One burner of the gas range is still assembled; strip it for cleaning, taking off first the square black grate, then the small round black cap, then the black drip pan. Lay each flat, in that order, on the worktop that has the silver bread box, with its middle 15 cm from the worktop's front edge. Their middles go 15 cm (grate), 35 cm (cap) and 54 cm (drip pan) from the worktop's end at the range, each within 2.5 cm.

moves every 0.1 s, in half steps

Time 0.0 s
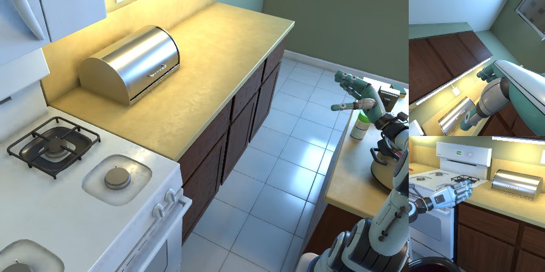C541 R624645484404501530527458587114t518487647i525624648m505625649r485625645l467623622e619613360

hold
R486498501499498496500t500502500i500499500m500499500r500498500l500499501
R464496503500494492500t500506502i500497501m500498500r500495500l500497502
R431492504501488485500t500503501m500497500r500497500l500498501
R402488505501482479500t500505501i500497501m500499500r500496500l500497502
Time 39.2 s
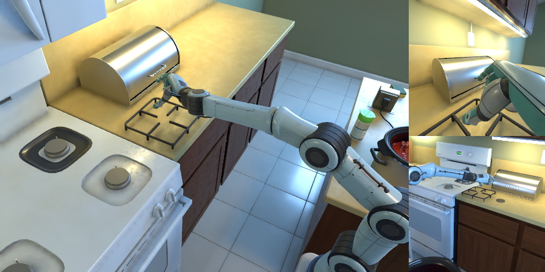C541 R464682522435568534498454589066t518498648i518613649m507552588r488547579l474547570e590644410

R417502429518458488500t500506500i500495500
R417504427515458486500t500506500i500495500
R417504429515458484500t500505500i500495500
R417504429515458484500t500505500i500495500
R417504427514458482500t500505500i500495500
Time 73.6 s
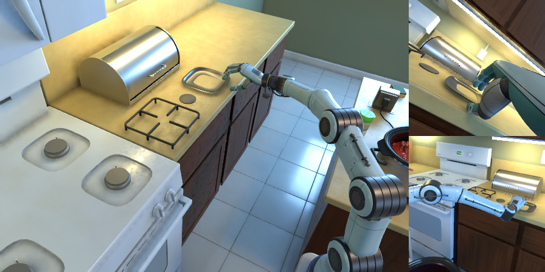C541 R543699578432565534442424529047t518518648i525583649m505583649r485584644l467586630e619657451

R546432479503500505500t500487500i500506500m500506500r500506500l500506500
R546420477503498505500t500499500
R540426480t501504500i500506500m500507500r500506500l500506500
R531444484501500504500t500507500
R516466490t500506500
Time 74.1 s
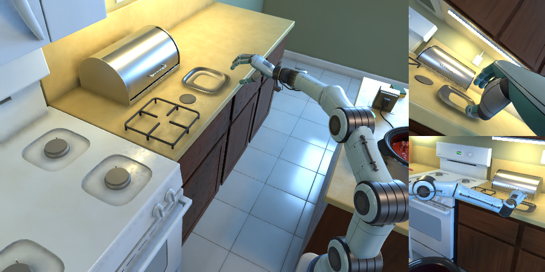C541 R552685574430562535444422527057t518516648i525591649m505592649r485592644l467594630e623651445

R509484496500500502500t500504500
hold
hold
R500500500
hold
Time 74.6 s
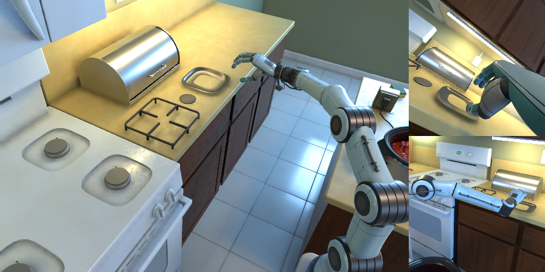C541 R552684574429562535445421527054t518519648i525591649m505592649r485592644l467594630e624650444

hold
hold
hold
hold
hold
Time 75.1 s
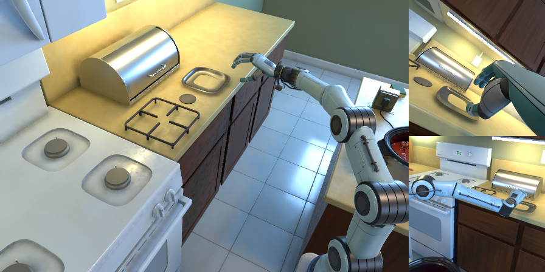C541 R552684574429562535445421527054t518519648i525591649m505592649r485592644l467594630e624650444

done
